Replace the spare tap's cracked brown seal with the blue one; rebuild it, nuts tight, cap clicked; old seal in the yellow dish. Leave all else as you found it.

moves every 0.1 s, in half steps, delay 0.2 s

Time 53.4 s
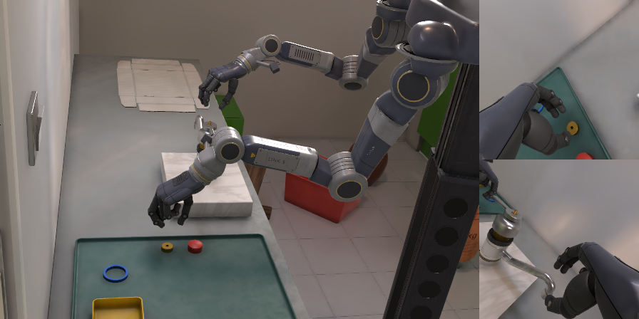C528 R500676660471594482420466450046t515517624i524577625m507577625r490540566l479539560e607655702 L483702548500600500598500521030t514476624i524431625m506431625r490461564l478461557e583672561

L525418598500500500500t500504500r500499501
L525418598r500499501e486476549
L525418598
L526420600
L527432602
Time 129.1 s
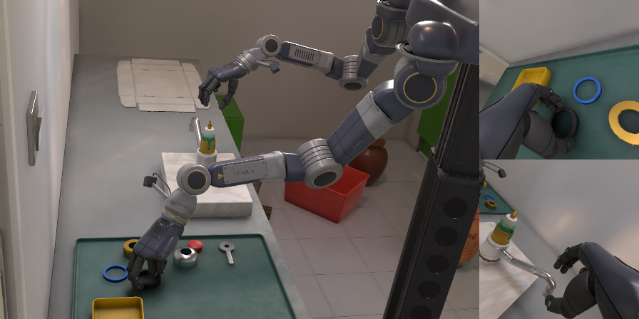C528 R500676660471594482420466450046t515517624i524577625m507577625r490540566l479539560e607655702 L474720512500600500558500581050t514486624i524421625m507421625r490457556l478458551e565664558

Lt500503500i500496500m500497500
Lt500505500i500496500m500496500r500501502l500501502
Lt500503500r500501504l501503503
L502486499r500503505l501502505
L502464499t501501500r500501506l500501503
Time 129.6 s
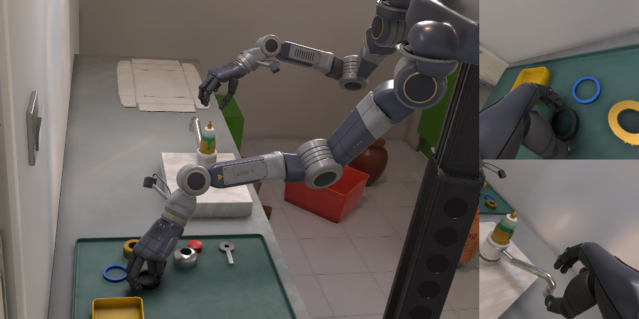C528 R500676660471594482420466450046t515517624i524577625m507577625r490540566l479539560e607655702 L474721512500600500558500581060t514491624i524416625m507416625r490458557l478459552e565664558

L505442507t501502500i499497500m500497500l500500502
L509426516501500502500r500499503l500500502
L516430539507504506500r500500502
L526444567515512511500r500500502l501500502
L535458591519516516500
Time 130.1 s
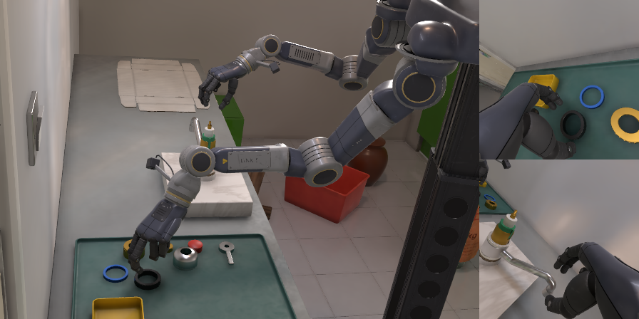C528 R500676660471594482420466450046t515517624i524577625m507577625r490540566l479539560e607655702 L475707515499600501559500581065t515493624i523413625m507413625r490459564l478461557e566664560

L541462604523516519500l500500502
L542464613525516518500l500500501
L541464615525516518500
L541466615525516518500e567520494
L541466615525518518500e564518487
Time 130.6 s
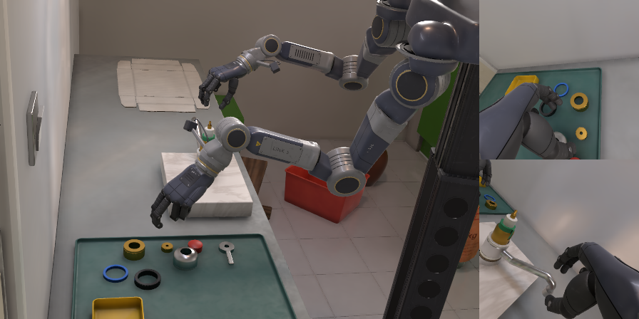C528 R500676660471594482420466450046t515517624i524577625m507577625r490540566l479539560e607655702 L484696543485597520570496571066t515493624i523412625m507412625r490460566l479461559e582671564

L541466615523518519500e557516476
L541466615523516519500e551514471
L541468615525516520500e545510467
L541472615525518520500
L539480610525518518500
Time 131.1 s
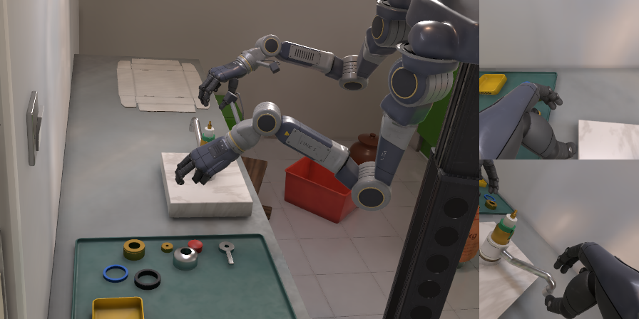C528 R500676660471594482420466450046t515517624i524577625m507577625r490540566l479539560e607655702 L494686576473586543581496559066t515493624i523412625m507412625r490460566l479461559e599676559

L538490603522516517500
L531498585517512515500
L522502560513508510500
L514500533509506505500
L506500510
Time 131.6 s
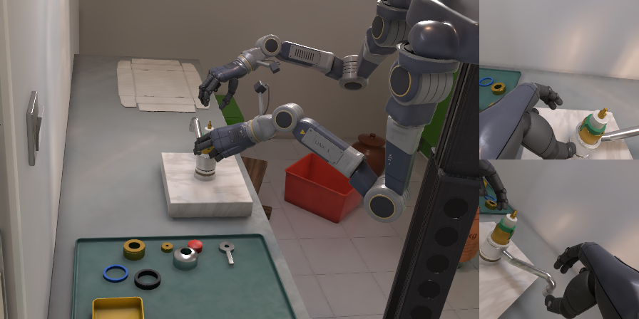C528 R500676660471594482420466450046t515517624i524577625m507577625r490540566l479539560e607655702 L503682605467570563589500546066t515493624i523412625m507412625r490460566l479461559e607677549

hold
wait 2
Lt500501500i500499500m500502500
Lt500505501i498494501m499514496
Lt500512500i495488500m498536478
Lt500515499i493485499m499539460
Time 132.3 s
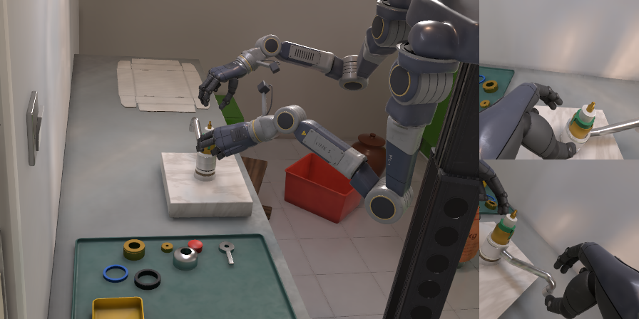C528 R500676660471594482420466450046t515517624i524577625m507577625r490540566l479539560e607655702 L504682607468569564589500545066t515494625i523412625m507414625r490460566l479461559e608677548

Lt500513498i494489498m501525458
hold
Lm501501490
Lm500500497
Lm500500498
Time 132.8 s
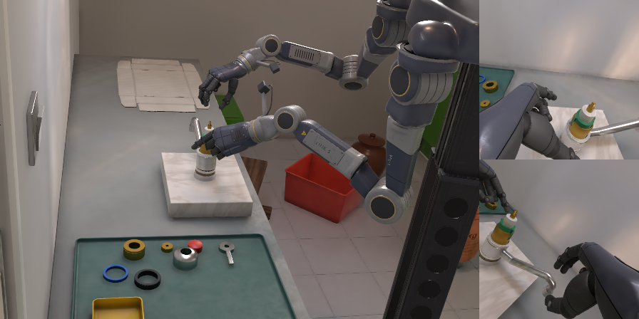C528 R500676660471594482420466450046t515517624i524577625m507577625r490540566l479539560e607655702 L504682606468569564589500545071t515512623i515394623m506457577r490460566l479461559e608677548

Lt500497501i500502501
L498506505t500486502i500515502
L493518516t500489501i500517502
L488532529t500488500i500513500
L483542537t500491500i500510500
L483538537t500488500i500511500
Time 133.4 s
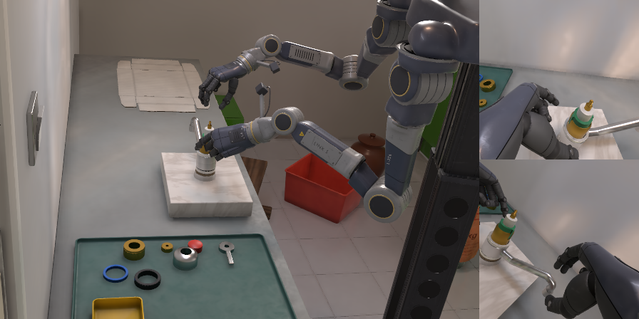C528 R500676660471594482420466450046t515517624i524577625m507577625r490540566l479539560e607655702 L502686610468569564589500545050t515499625i515411626m506457574r490460566l479461559e607677550

L487528527t500488500i500511500
L495516513t500490500i500504500
Lt500501500i500501500
Lt500498499i500506499m500500498r500500499l500500499
Lt500496499i501509499m500500497r500500497l501500497
